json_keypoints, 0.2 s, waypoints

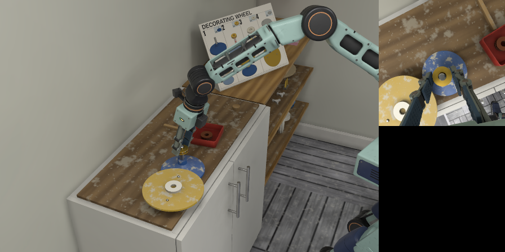R 566 424 120, 30 5 -95, 16 -99 0, 42. Camera -348 1213 1018, 61 -55 -56, -69 -72 -4
{"arm": {"points": [529.9, 418.0, 234.5, 561.0, 454.2, 120.2, 571.1, 393.3, 120.3]}}

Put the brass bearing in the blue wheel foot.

{"arm": {"points": [530.7, 417.4, 214.5, 562.5, 449.4, 100.2, 571.2, 397.1, 100.2]}}
